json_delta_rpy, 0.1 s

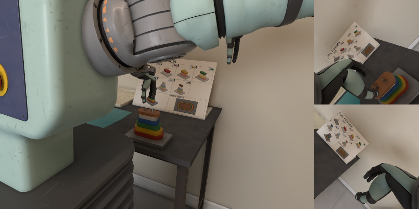R 451 -299 331, 0 0 -100, 100 0 0, 40, tips 12 13 104, 18 65 105, 3 66 106. L 419 -32 169, 1 1 -100, -100 1 -1, 47, tips 13 -10 105, 18 -69 106, 4 -69 106. Base. Camera -226 -372 407, 85 40 -34, 44 -90 3

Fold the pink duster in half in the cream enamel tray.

{"right": {"position": {"x": -0.1, "y": -0.8, "z": -0.2}, "grip": 0.50}, "left": {"position": {"x": -0.1, "y": -0.8, "z": 0.0}}, "base": {"forward": 0.2, "left": 2.7, "turn_left": 0.0}}
